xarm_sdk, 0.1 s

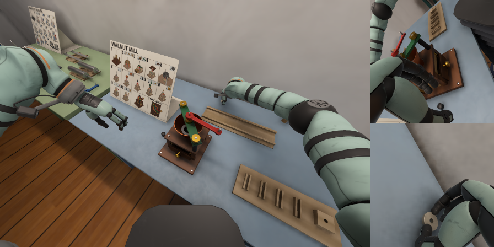R 720 -224 -2, 1 -1 -100, 99 -13 1, 9, tips 14 23 90, 15 54 91, 5 36 59. L 392 226 202, 0 0 -100, 9 100 0, 37, tips 13 -14 104, 18 -64 105, 4 -64 105. Base. Head 0 43. Camera 166 1 515, 60 0 -80, 0 -100 0
right.set_servo_cartesian([720.4, -224.2, -2.3, 179.3, 0.7, 82.6])
right.set_gripper_position(98)
right.move_thumb(14.4, 23.3, 90.2)
right.move_index(14.7, 54.0, 91.1)
right.move_middle(5.3, 36.4, 58.8)
left.set_servo_cartesian([392.4, 225.6, 201.6, 180.0, 0.3, 174.9])
left.set_gripper_position(395)
left.move_thumb(12.9, -14.3, 104.1)
left.move_index(17.9, -64.3, 105.0)
left.move_middle(3.7, -64.4, 105.1)
base.move(0.0, 0.0, 0.0)
head.move(0.0, 42.9)

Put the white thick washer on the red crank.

right.set_servo_cartesian([720.4, -224.4, -2.7, 179.3, 0.7, 82.6])
right.set_gripper_position(0)
right.move_thumb(14.5, 30.0, 87.9)
right.move_index(15.8, 47.0, 88.9)
right.move_middle(5.3, 36.4, 55.2)
left.set_servo_cartesian([392.7, 225.6, 201.4, 180.0, 0.3, 174.9])
left.set_gripper_position(393)
left.move_thumb(12.6, -13.6, 104.3)
left.move_index(18.0, -64.7, 105.0)
left.move_middle(3.2, -64.6, 105.1)
base.move(0.1, 0.0, 0.0)
